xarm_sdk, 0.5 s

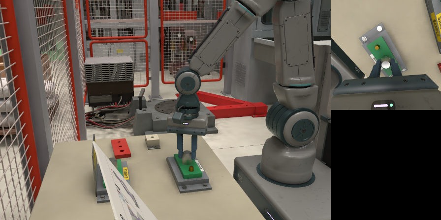R 348 -62 64, -1 1 -100, 90 -44 -1, 27. Base. Camera 565 740 483, -18 -93 -32, -98 19 -1
arm.set_servo_cartesian([348.5, -62.0, 64.2, -179.5, -0.3, 63.8])
arm.set_gripper_position(212)
base.move(0.0, 0.0, 0.0)

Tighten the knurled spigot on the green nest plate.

arm.set_servo_cartesian([350.7, -61.9, 64.2, -179.6, -0.2, 56.7])
arm.set_gripper_position(9)
